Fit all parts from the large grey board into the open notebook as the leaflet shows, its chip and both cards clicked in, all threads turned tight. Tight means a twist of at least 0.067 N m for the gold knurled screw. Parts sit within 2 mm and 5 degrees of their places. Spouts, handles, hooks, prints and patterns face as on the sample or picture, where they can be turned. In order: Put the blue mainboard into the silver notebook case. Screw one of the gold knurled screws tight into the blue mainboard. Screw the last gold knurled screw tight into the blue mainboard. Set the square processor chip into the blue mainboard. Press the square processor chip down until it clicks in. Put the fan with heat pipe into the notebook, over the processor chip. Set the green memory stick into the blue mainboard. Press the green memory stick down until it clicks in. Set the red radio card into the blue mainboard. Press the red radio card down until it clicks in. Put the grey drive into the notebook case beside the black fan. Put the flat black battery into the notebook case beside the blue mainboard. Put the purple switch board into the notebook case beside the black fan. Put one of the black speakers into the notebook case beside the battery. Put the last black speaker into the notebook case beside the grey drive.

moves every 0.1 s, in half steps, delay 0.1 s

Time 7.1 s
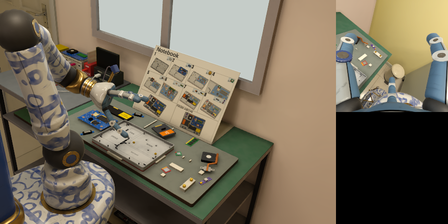C530 R483635481591529471469503405142t500418647i571541647m429541647e420562440

hold
R500494500e500494500
R500480500e500480500
R500464500e500466498
R500456500e495460497
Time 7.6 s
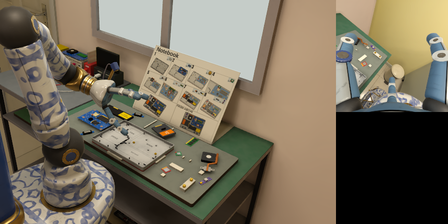C530 R483631481591529471469503405142t500418647i571541647m429541647e420560439

R500456500e498460498
R500464500e507458505
R502480500e507472507
hold
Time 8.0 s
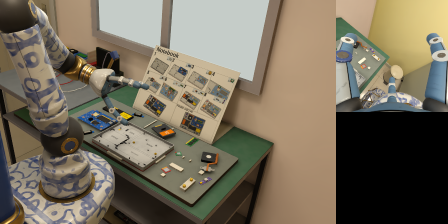C530 R483623481591529471469503405142t500418647i571541647m429541647e420552439

hold
hold
hold
B499500500
B492503500
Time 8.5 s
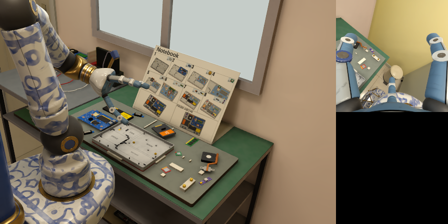C530 R484623481591529471469503405142t500418647i571541647m429541647e420550440

B483506500
B479507500
B485505500
hold
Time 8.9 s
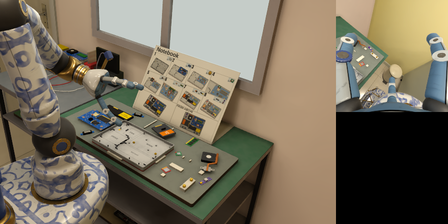C530 R478623478591528471469503405142t500418647i571541647m429541647e415550436

hold
hold
R498500498
hold
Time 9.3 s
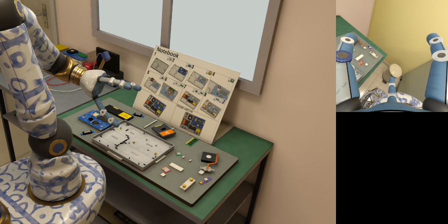C530 R477623477591529471469503405142t500418647i571541647m429541647e414550435

hold
hold
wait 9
R500502500502500500500
R500506502508502501500
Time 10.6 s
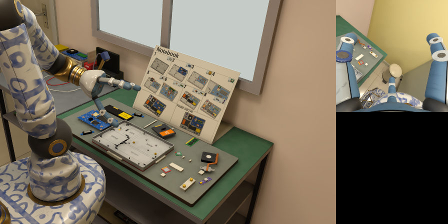C530 R477623477591529471469503405142t500418647i571541647m429541647e414550435

R499510504515506503500
R499518506523508506500
R499524508532512507500e513498502
R496530511540516507500e519496505
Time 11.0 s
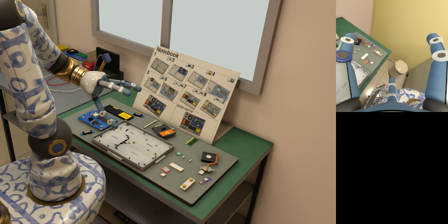C530 R477626478589535471464516408142t500418647i571541647m429541647e414550436

R495536515548520508500e517496505
R491540518555526511500e517496505
R488544522561532512500e519496507
R486548525565540513500e520498509
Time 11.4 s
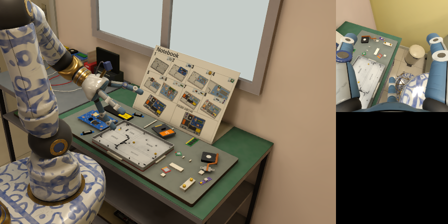C530 R475635482581552473447545428142t500418647i571541647m429541647e418549437

R483548529569548514500e522498510
R480548536571554514500e522498512
R477548541574562515500e523498514
R476546547574572517500e523498514
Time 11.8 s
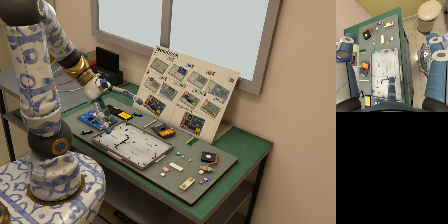C530 R470647489565573478424563484142t500418647i571541647m429541647e424549440

R474542551572580518500e525500516
R475538555571586520500e523500516
R478534559569592520500
R480528562565596521500
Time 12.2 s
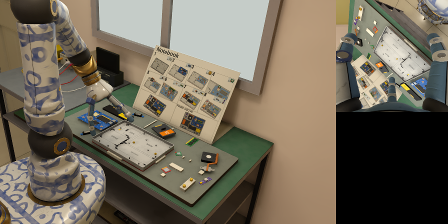C530 R463656501542590490433539563142t500418647i571541647m429541647e430549445

R483526566561600524500
R490520569557604526500
R498516569553606527500e516504522
R502512569550606528500
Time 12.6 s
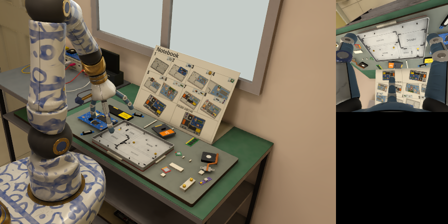C530 R459662517523597506500494600142t500418647i571541647m429541647e436549450

R506506568548602528500
R515504564544602529500
R521502561540598530500
R524500557538592530500
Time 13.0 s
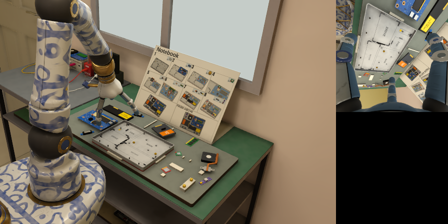C530 R461663532514596524573473563142t500418647i571541647m429541647e439551456

R527496552535586528500
R531496547531578527500
R532496543529572527500
R533494537528566523500
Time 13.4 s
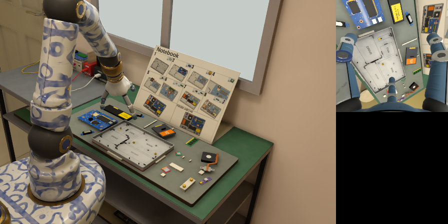C530 R467663544514591539599486499142t500418647i571541647m429541647e442552461

R530494529526556520500
R527494526522548519500
R524494520517540515500
R519496515514532512500
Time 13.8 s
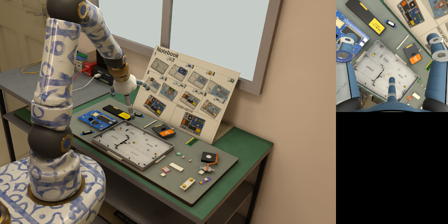C530 R474661551517586548590505457142t500418647i571541647m429541647e442553464

R514498510512522508500
R509498506507514505500
R505498503
hold
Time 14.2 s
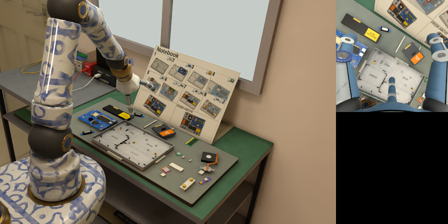C530 R476661554520584550582514445142t500418647i571541647m429541647e442554466

hold
R488506502496500503500t500503500i497498500m503498500
R475512506492500503500t500509500i492496500m508496500
R467516508490500504500t500512500i490494500m510494500
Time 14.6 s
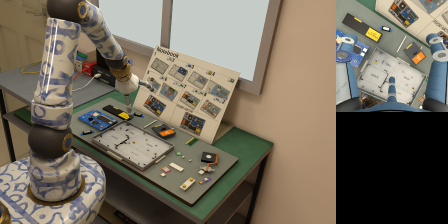C530 R475662554519585549582514444142t500420647i568540647m432540647e442554467

R463518509489500504500t500510500i491495500m509495500
R461518511487500506500t500507500i491495500m509495500
R461518511487500506500t500506500i491495500m509495500
R463520509487500504500t500505500i491495500m509495500
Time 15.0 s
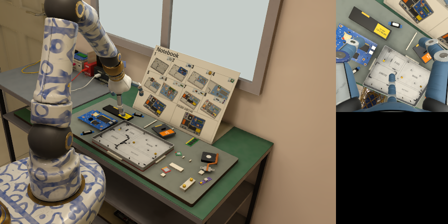C530 R466666556516590541581512443115t500433647i556533647m444533647e439556472

R463520511489500504500t500506500i491495500m509495500
R461520511489500506500t500507500i491494500m509494500
R461518509487502506500t500508500i490494500m510494500
R461518511487502506500t500508500i490494498m510494498
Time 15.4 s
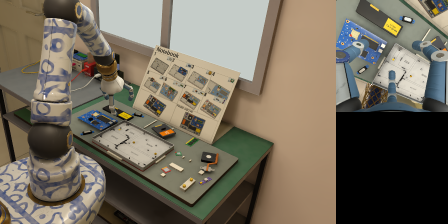C530 R458671558512594532581509442092t500442647i545526647m455526647e436558478

R461520511489500506500t500508499i490494493m510494493
R461520511489500506500t500508500i490494489m510494489
R463518509487500506500t500508499i490494488m510494488
R463518509487500504500t500511493i490495492m510495492
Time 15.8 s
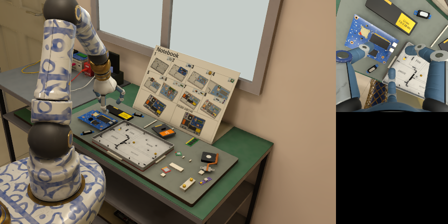C530 R449675560508597522580507440064t500452647i531518638m469518638e434562484

R463520511489500504500t500512489i490495496m510495496
R461520511489500506500t500512488i491495499m509495499
R461520509487500506500t500511493i496497500m504497500
R463520509487500506500t500508497i496497500m504497500
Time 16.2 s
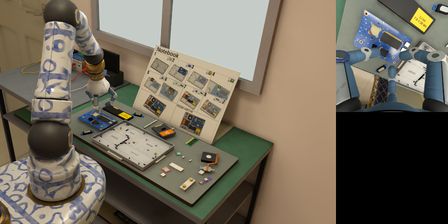C530 R440679561505599513580504440036t500468634i520512633m480512633e432566490

R463520511489500506500t500506499i496498500m504498500
R465522510489502506500t500505499
R465526508489502504500t500505500m502499500
R473528507492500503500i500499500
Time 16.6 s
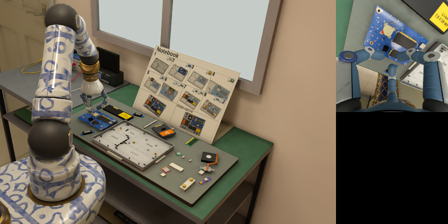C530 R432684563501600503579501439025t500476633i516509633m484509633e430571496

R483526505496500503500t500505498i494496497m506497497
R494514501498500502500t500502500i500499500m500499500
Rt500503499i497499498m503498498
R500500500500500500500t500501501i503502501m497501501
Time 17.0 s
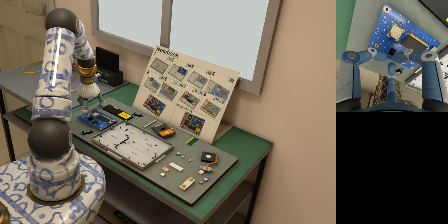C530 R429689564499600500579501439018t500480632i514507632m486508632e428576500

R500500500
hold
R502510498m499501501
R502520498
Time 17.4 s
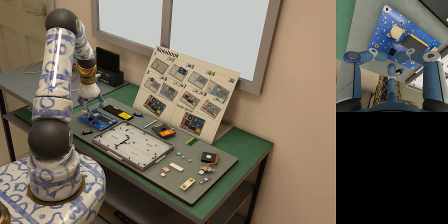C530 R429689564499600500579501439020t500481633i516509632m484508632e428576501

R502526500
R502526500
R502522498
R500514498
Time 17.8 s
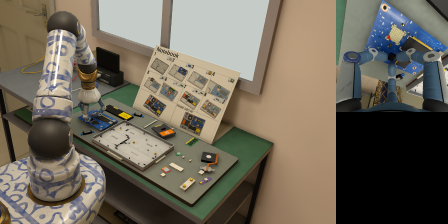C530 R429695564499600500579501439021t500481633i516509632m484509633e429578503

R500506500
hold
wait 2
Rt500505500i496498501m504498500
hold
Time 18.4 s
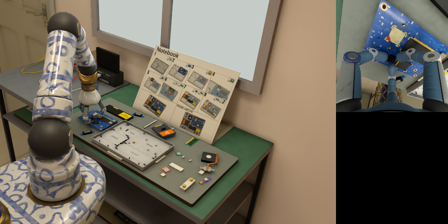C530 R429696564499600500579501439021t500481633i516509632m484509633e429579503

Rt500505500i496498500m505497500
Rt500500499i499499499m501500499
Rt500506495i490494493m509495493
Rt500513491i482490485m517490485
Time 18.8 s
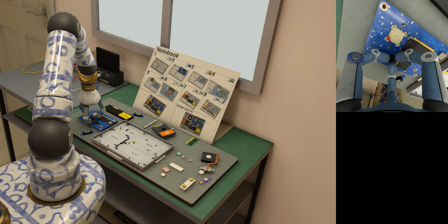C530 R429696563499600500579501439014t500485633i513508633m487507633e429579503

Rt500517487i477487478m522487479
Rt500516488i478488480
hold
Ri478487479
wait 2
R500498500
R500492500
R500488500
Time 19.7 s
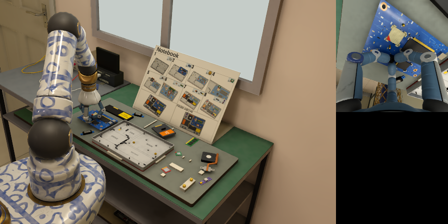C530 R429696564499600500579501439012t500487632i512507632m488507632e429579503

R500488500
R500486500
R500482500
R500484500
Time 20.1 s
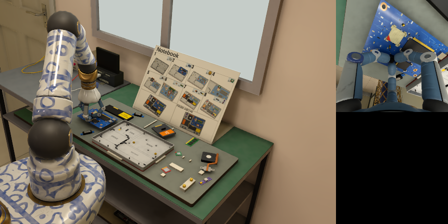C530 R429694564499600500579501439012t500487632i512507632m488507632e429578502

hold
hold
R502498498
hold
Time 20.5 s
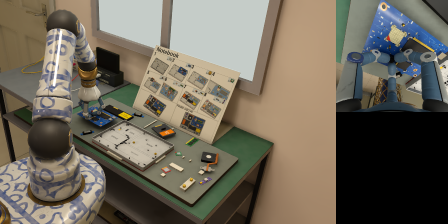C530 R429692564499600500579501439012t500487632i512507632m488507632e429577502

R500498500
R502492498
R509480492
R529474479
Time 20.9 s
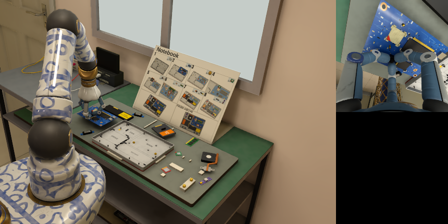C530 R429691563499600500579501439012t500487632i512507632m488507632e429576501

R554478460
R572486447
R583494439
R584498436
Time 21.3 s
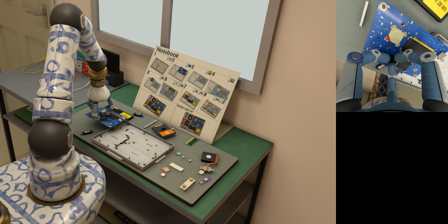C530 R442687554499600501579501439012t500487632i512507632m488507632e434570495

R586498434498502498500
R586498434
R586500436
R586500436500500498500
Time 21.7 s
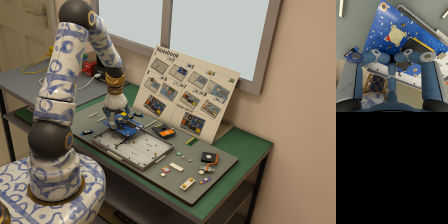C530 R461687540499600500579501438012t500487632i512507632m488507632e442565488

R584498436
R582502437e544492472
R577508442500502498500
R559516455
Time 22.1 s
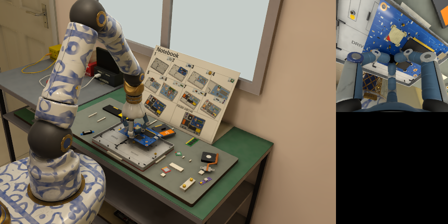C530 R480687526500600501579500438012t500487632i512507632m488507632e451563482

R532524476
R512522490
R504510497
Ri477488479
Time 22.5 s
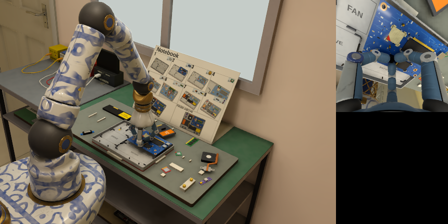C530 R487692521500600501578500438012t500487632i512507632m488507632e457565481

R500498500
hold
R500500500
R500506500502500500500
R502510500
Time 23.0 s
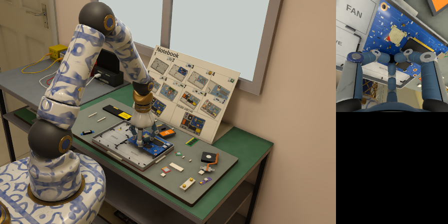C530 R487692521501600501578500438012t500487632i512507633m488507632e457565482

R502508498
R500506500
R500506500
R500506500
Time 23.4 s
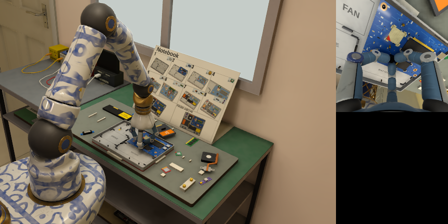C530 R487694521501600501578500438012t500487632i512507633m488507632e458566483

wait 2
Rt500508494i487493490m512493491
Rt500499500i499500500m501500500
Ri501500500m499500500
Rt500498500i501501500m498501500
Rt500498500i502501500m498501500
Rt500498500
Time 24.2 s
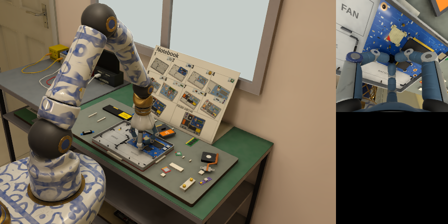C530 R487695522501600501578500438015t500485632i514508633m486508632e458566483

Rm499501500
Ri501501500
hold
R500500500
R500496500t500499500
R500490500
R500482500t500499501
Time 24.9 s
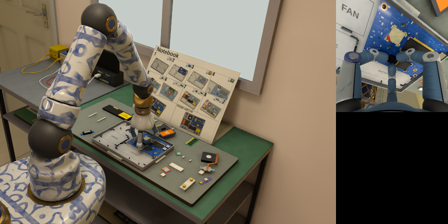C530 R487694522501600501578500438019t500483632i516509633m485509632e458566483

R500474500
R500478500
R500490498
hold
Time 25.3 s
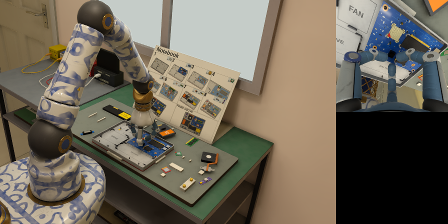C530 R487690521501600502578500438019t500482633i516509633m485509632e457564480

hold
R507492493502488498500t500501500i499500500
R513486483503472495500
R520486466507450493500
R531492454506430491500
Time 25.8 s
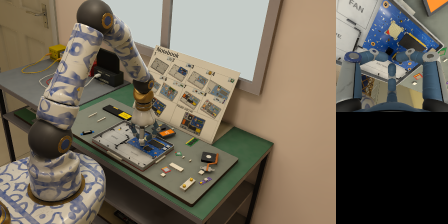C530 R489689520502600503584500446019t500483633i515509633m485509632e457562478

R537496445503418485500
R539498442501412482500
R540498440497408482500
R542498440493408483500
